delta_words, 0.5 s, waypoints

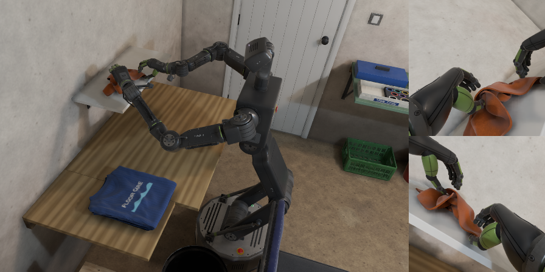R -263 953 1603, -68 71 17, -69 -71 17, 29, tips 15 25 124, 21 69 125, 4 69 125, -12 70 121, -28 72 109. L -364 908 1499, -41 58 71, 29 82 -50, 30, tips 15 -24 124, 21 -69 126, 4 -70 126, -13 -70 121, -28 -72 109. Base. Camera 1327, 5 65 76, 100 -7 0

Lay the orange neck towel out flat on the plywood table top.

R left 28 down 2 away 15 tipnear 1 tipright 3 open 1t500500500i500500500m500500500r500500500l500500500 L left 29 up 6 away 15t500500500i500500500m500500500r500500500l500500500 B500500500
